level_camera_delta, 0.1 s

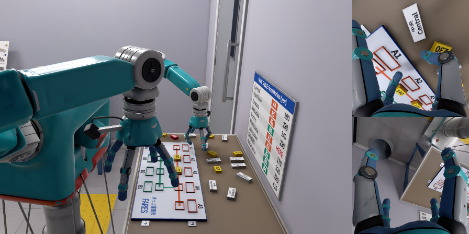R -61 316 517, 0 100 0, 32 0 95, 126, tips 0 -73 123, 72 0 123, 0 72 123, -72 0 123. L 114 561 1199, 0 100 0, 97 0 24, 50, tips 0 31 123, 93 0 111, 0 -32 123, -92 0 112. Base. Camera 1435, 1 35 94, 100 -3 0

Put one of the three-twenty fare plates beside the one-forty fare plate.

R500500500i500500500 L525500557500492500501t500500500i503500497m500500499r497500497 B500500500
